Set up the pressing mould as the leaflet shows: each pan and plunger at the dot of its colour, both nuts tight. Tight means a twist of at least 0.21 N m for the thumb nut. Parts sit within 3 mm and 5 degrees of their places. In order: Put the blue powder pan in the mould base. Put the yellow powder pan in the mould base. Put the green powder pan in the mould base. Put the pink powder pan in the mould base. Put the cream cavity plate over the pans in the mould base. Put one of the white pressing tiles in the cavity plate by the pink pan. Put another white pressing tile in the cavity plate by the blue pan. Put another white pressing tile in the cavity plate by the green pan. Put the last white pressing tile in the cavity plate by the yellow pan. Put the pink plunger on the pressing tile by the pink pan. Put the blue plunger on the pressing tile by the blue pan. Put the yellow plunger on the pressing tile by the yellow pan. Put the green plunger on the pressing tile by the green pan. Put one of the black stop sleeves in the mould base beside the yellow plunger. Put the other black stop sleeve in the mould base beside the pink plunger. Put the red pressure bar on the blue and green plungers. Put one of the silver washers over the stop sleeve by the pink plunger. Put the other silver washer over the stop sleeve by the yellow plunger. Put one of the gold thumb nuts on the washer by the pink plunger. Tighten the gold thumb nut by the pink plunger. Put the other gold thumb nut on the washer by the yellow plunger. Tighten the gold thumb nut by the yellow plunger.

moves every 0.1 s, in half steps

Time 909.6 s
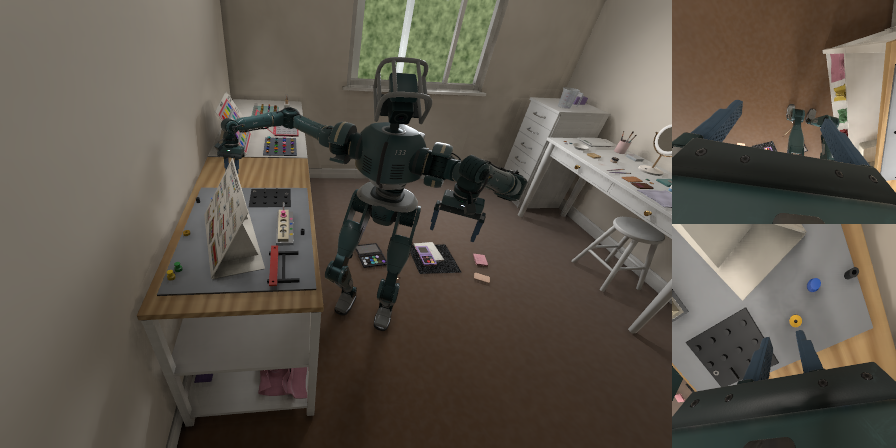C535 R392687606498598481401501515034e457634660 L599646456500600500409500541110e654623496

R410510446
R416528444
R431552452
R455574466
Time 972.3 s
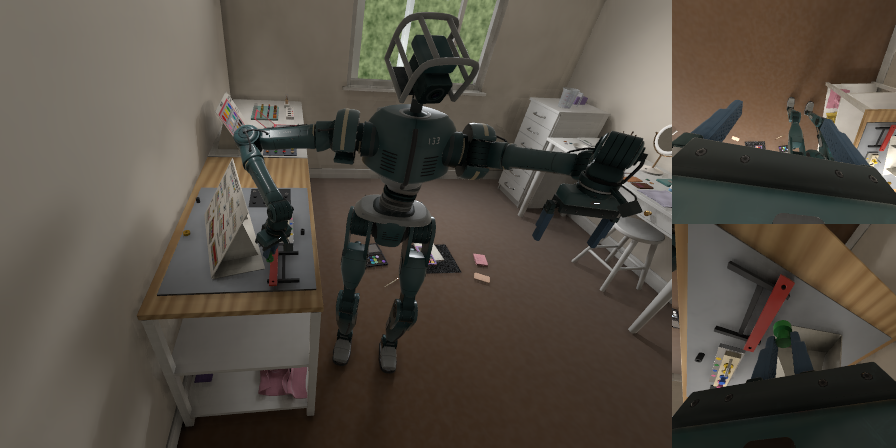C535 R458690476479596520432500426020e436610525 L635606400500600500401500514110e677583454

R528500604502520498500
R516500607502520500500
R506500608502522500500
R500500606502522500500
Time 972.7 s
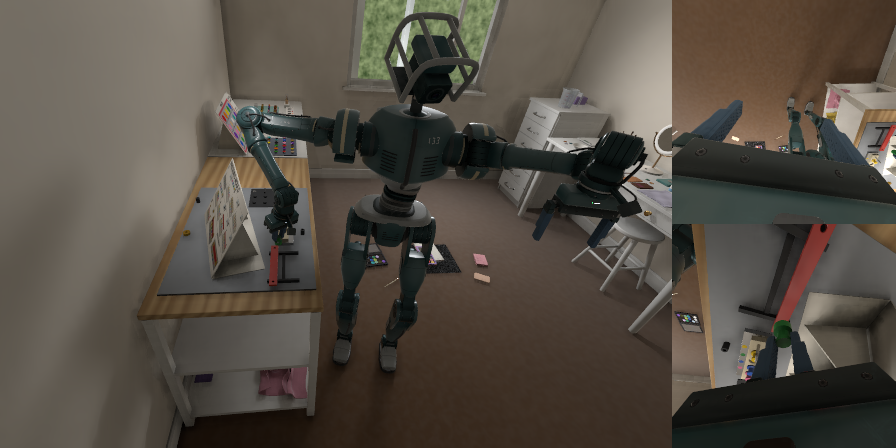C535 R462690500482596524421501438020e437598538 L635606400500600500401500514110e677583454

R498500607502522502500
R498500607504520502500
R496498607504520500500
R496500607502520500500e528438543
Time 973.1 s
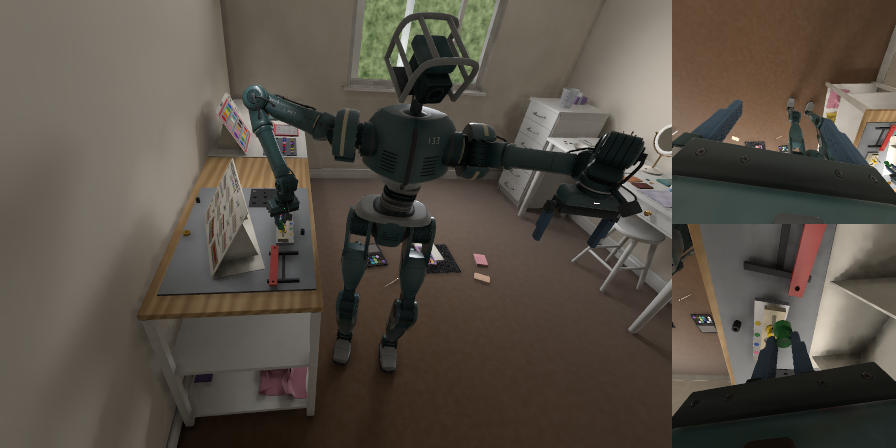C535 R461690524486595528412501452020e441583548 L635606400500600500401500514110e677583454

R496506607502520502500e526452536
R498516601502518502500
R498542583502516502500
R498564558502512502500
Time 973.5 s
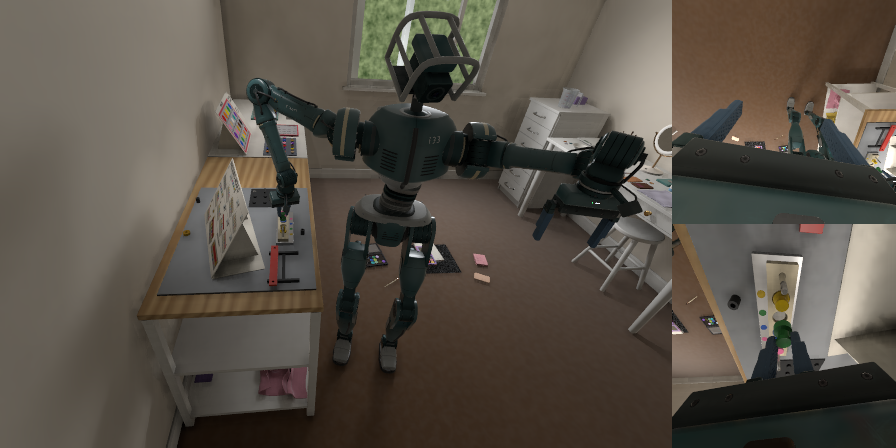C535 R461695542488594531407500463020e444577553 L635606400500600500401499514110e677583454

R497562532
R499546512
R502522502
R500506498
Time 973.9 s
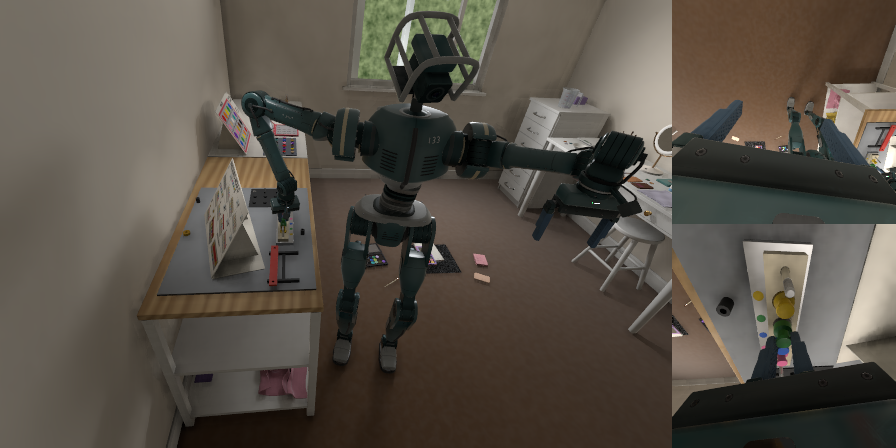C535 R461705546488594532406500465020e440586549 L635606400500600500401500514110e677583454

hold
hold
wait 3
R500504502502502500500
R500508502
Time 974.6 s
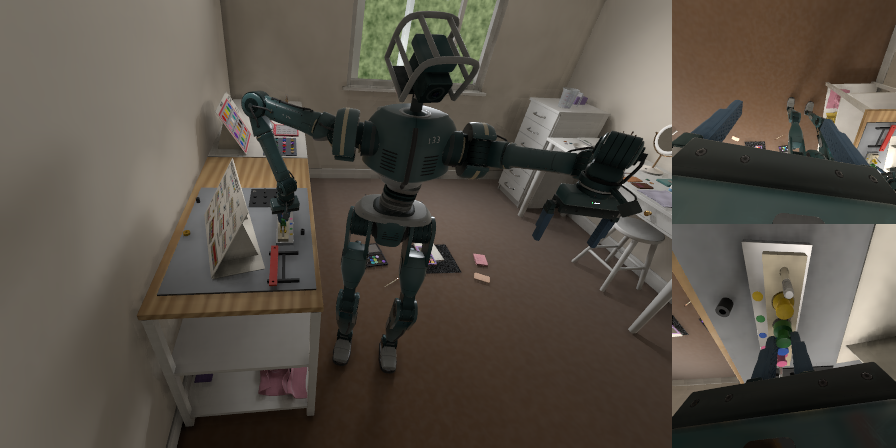C535 R460706546489594532406501465020e440586548 L635606400500600500401500514110e677583454

R500510500
R502510500
R502508500
R500508500
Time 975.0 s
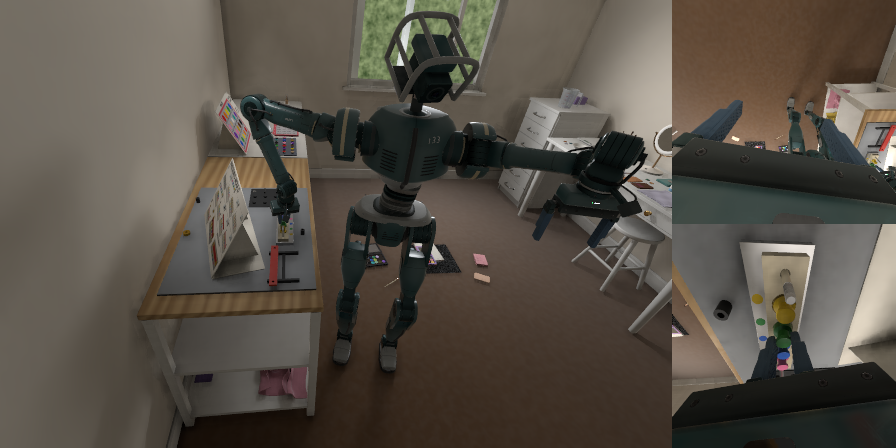C535 R461708547489594533406501465020e439588547 L635606400500600500401500514110e677583454

hold
hold
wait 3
R500500500500500500515
R500500500500500500508
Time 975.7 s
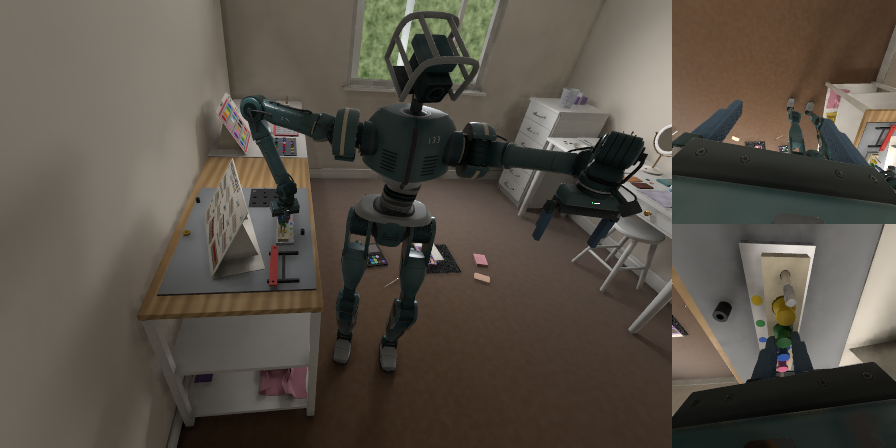C535 R461709547489594532406501466023e439589547 L635606400500600500401500514110e677583454

hold
hold
R500492500
R502476500
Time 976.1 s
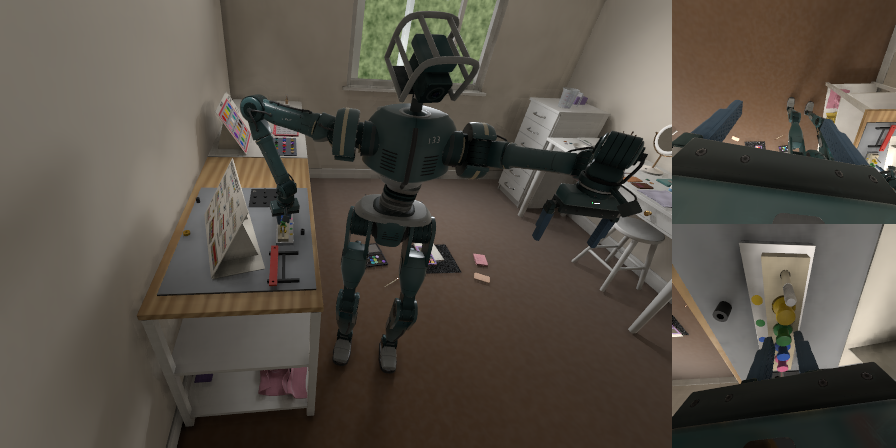C535 R461708546489594532406501465028e439588547 L635606400500600500401500514110e677583454

R524468494
R561474484
R582490480500500500503
R588510479
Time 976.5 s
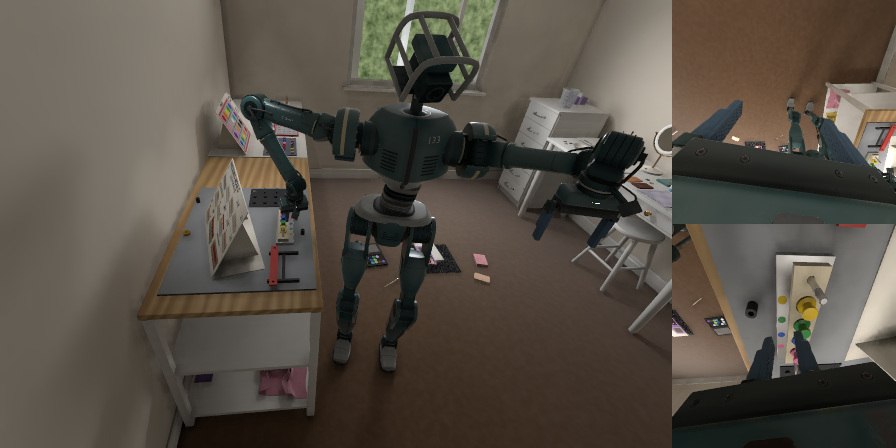C535 R472703544489594532406501465031e439590546 L635606400500600500401500514110e677583454

R573524483
R541532490
R516526496
R506512499
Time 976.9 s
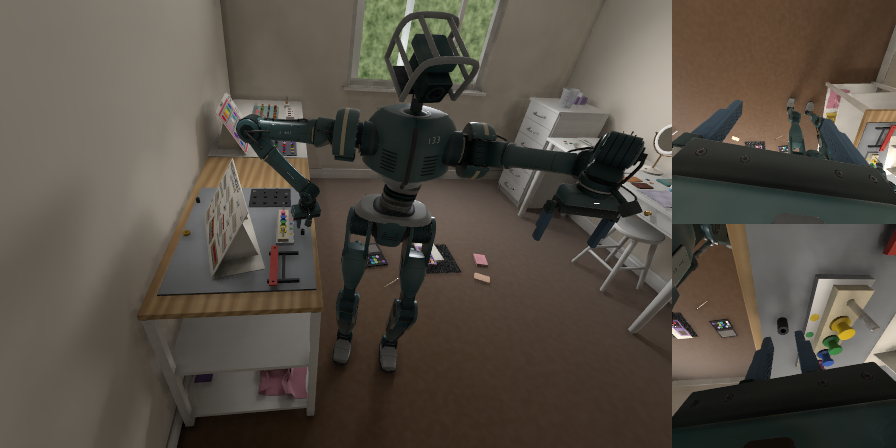C535 R482708541489594533406501465031e436604537 L635606400500600500401500514110e677583454

hold
hold
hold
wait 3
R498512504498500500500
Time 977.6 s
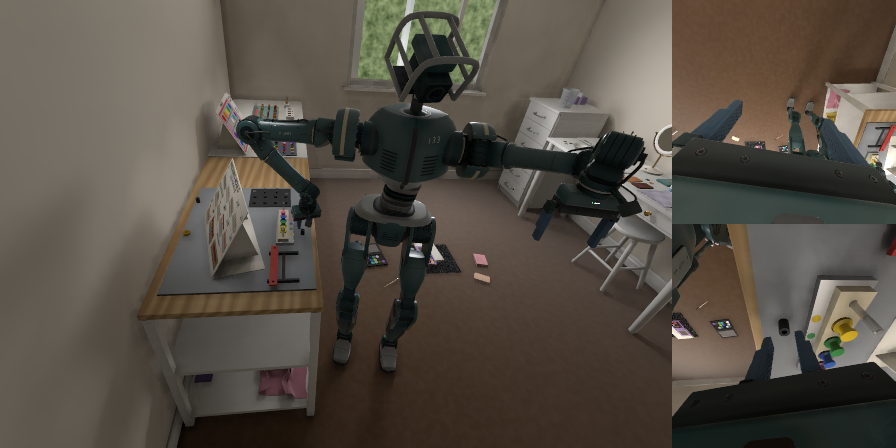C535 R483709541489594533406501465031e436604537 L635606400500600500401500514110e677583454

R495524507
R495528509
R497524508
R499522508
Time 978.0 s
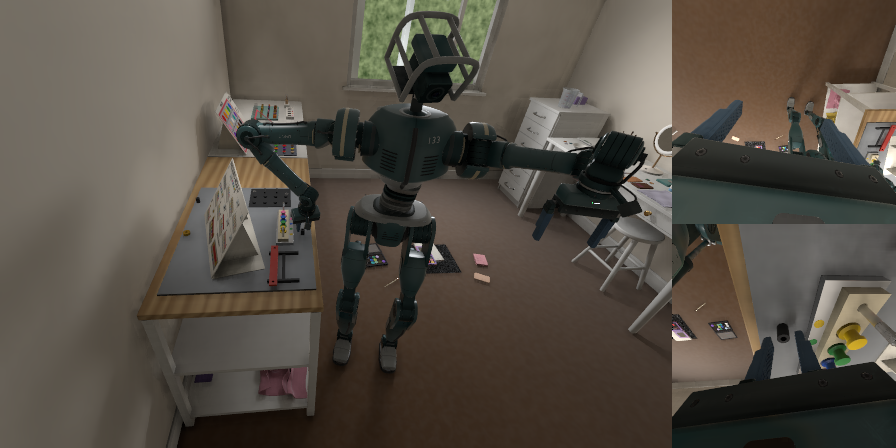C535 R482714543489594532406500466031e436608535 L635606400500600500401500514110e677583454

R499520506
hold
hold
R500500500500500500483
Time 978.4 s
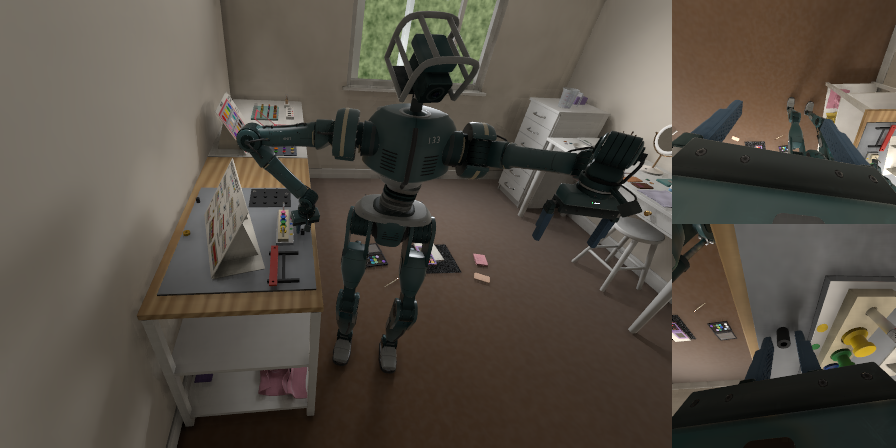C535 R481717544489594532406500466031e437610534 L635606400500600500401500514110e677583454

hold
hold
hold
R500500500500500500495
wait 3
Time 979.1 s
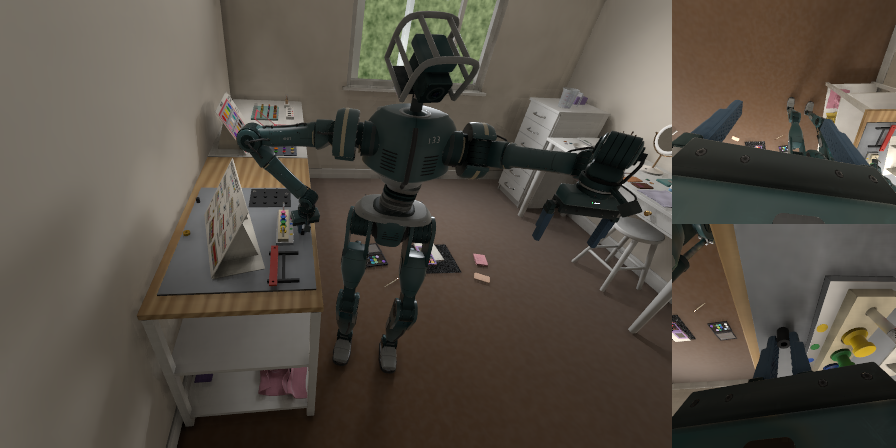C535 R481717544489594532406500466017e437610534 L635606400500600500401500514110e677583454

R502484498
R503466492
R502446476
R500436456
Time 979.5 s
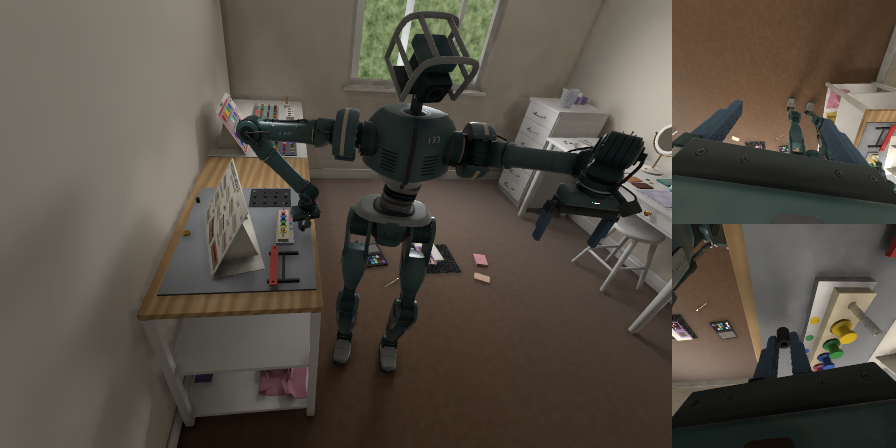C535 R482708540489594532406500466017e436604537 L635606400500600500401500514110e677583454

R492440433
R482452413
R477458404
R477462404
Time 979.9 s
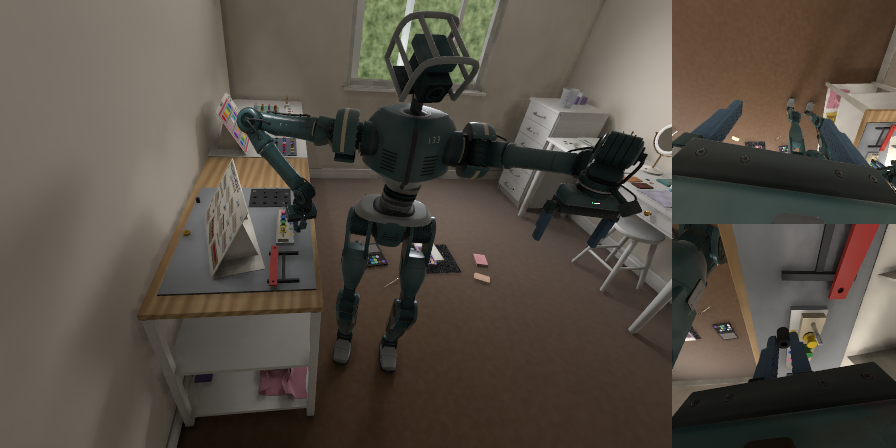C535 R478697521489594532406501465017e437599540 L635606400500600500401500514110e677583454

R477462404
R477460404
R477460406
R479462404
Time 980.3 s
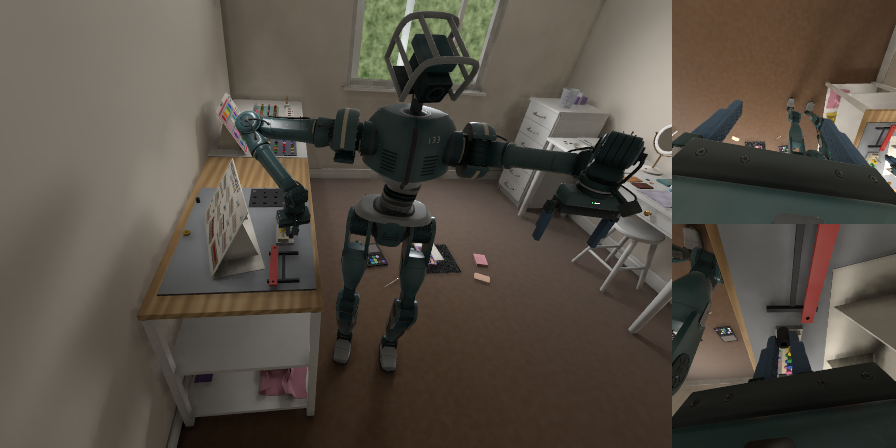C535 R473688500489594532406501465017e436601535 L635606400500600500401500514110e677583454

R477462404
R477462406
R477462406
R477460406e502514440
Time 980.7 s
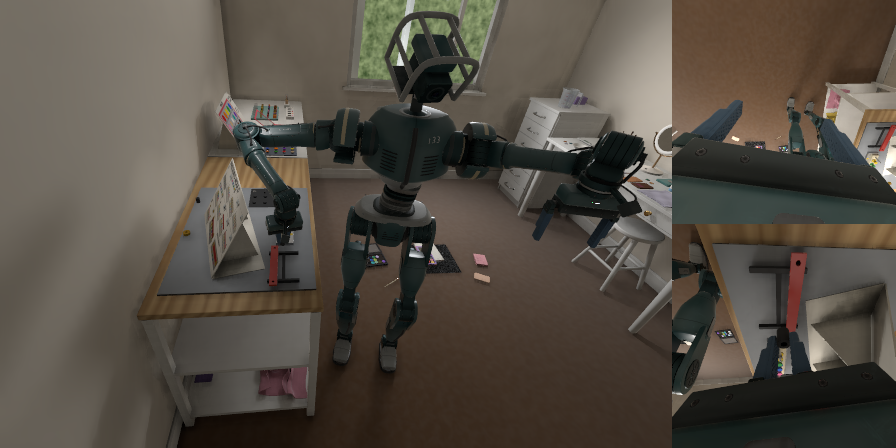C535 R467679478489594532406501465017e436607525 L635606400500600500401500514110e677583454

R479460406e504506437
R479460406
R479462408
R480466414
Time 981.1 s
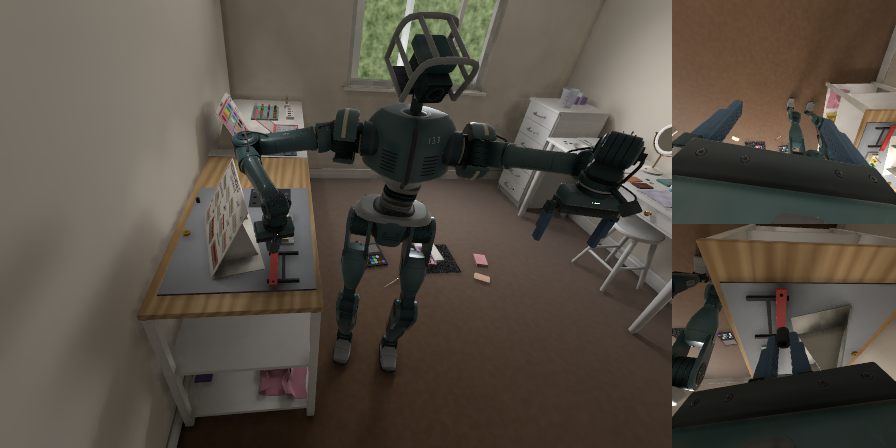C535 R463670458489594532406501465017e438608510 L635606400500600500401500514110e677583454

R484474433
R490482457
R494490478
hold
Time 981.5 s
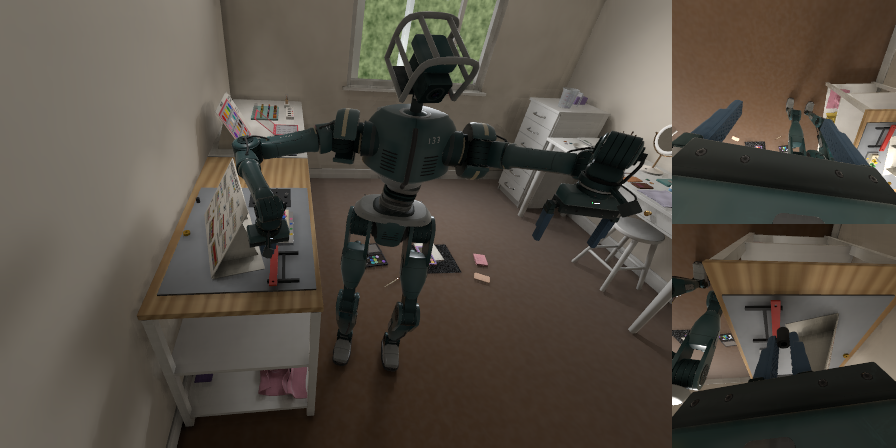C535 R461667449489594532406501465017e440609502 L635606400500600500401500514110e677583454

hold
hold
B499503500
B498509500
B496517500
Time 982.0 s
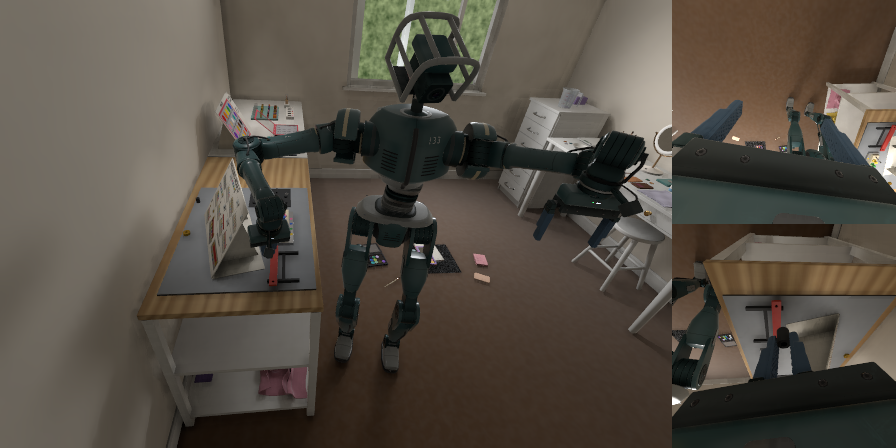C535 R461667450489594532406501465017e441609502 L636606400500600500401500514110e679583454

B495521500
B495520500
B496513500
B497504500
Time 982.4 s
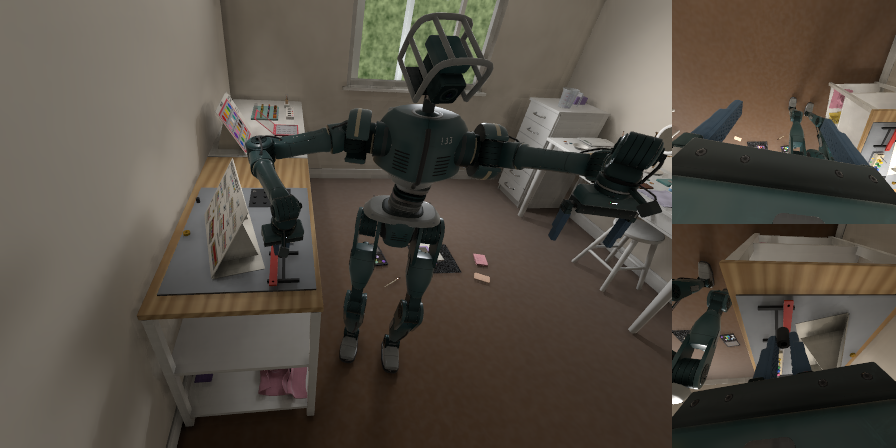C535 R471666451488594532406500465017e450609503 L646606401499600500401499514110e687583455

B492497500
B482494500
B471492500
B461489500
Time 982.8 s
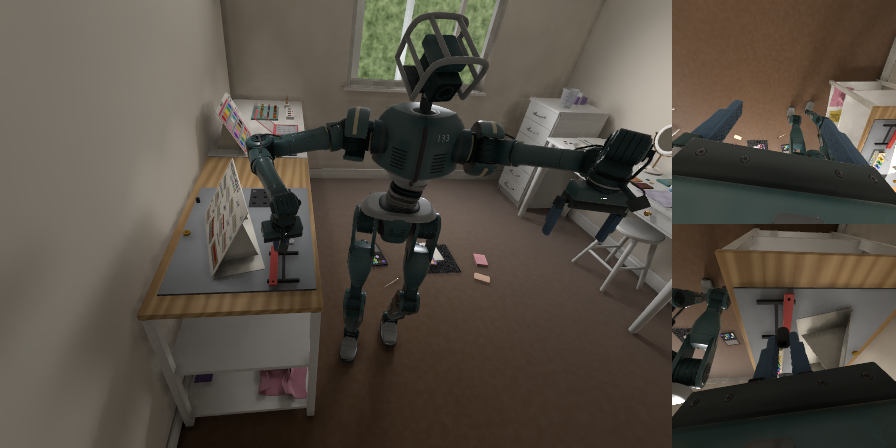C535 R470667458489594532406501465017e449609511 L644606408500600501401500514110e686583462

B452487500
B445486500
B441485500
B438484500
